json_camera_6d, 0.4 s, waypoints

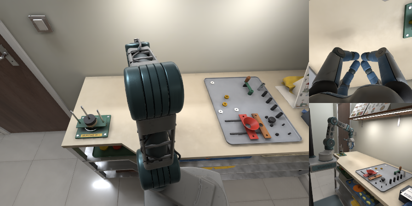R -44 -12 720, 4 60 80, -53 -66 53, 13, tips 0 -17 154, 15 0 153, 0 14 153, -15 0 153. Base. Head -3 52. Camera 730, 0 -62 -78
{"arm": {"position": [-0.044, -0.012, 0.720], "rotation": [-0.845, 0.447, -0.295, -0.533, -0.663, 0.526], "gripper": 0.013, "thumb": [0.000, -0.017, 0.154], "index": [0.015, 0.000, 0.153], "middle": [0.000, 0.014, 0.153], "ring": [-0.015, 0.000, 0.153]}, "base": [0.000, 0.000, 0.000], "head": [-0.050, 0.899]}

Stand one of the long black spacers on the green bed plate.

{"arm": {"position": [0.103, -0.020, 0.748], "rotation": [-0.924, 0.345, -0.162, -0.373, -0.733, 0.569], "gripper": 0.028, "thumb": [0.000, -0.024, 0.158], "index": [0.024, 0.000, 0.158], "middle": [0.000, 0.024, 0.158], "ring": [-0.023, 0.000, 0.158]}, "base": [0.000, 0.000, 0.000], "head": [-0.049, 0.900]}
